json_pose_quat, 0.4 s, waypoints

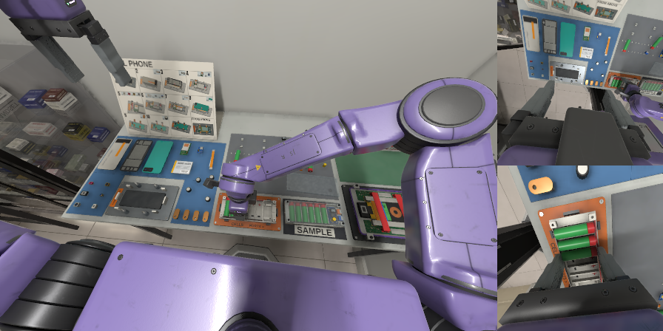R 291 54 841, 0 0 -100, 100 3 0, 64. L 406 347 1199, 0 0 -100, 0 -100 0, 94. Base. Head 7 58. Camera 119 9 1382, 53 7 -85, 12 -99 0
{"right": {"position": [0.291, 0.054, 0.841], "rotation": [0.002, 0.695, 0.719, 0.002], "gripper": 0.064}, "left": {"position": [0.406, 0.347, 1.199], "rotation": [0.000, -1.000, 0.000, 0.000], "gripper": 0.094}, "base": [0.000, 0.000, 0.000], "head": [0.124, 1.011]}

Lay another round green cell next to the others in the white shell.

{"right": {"position": [0.291, 0.054, 0.840], "gripper": 0.078}}
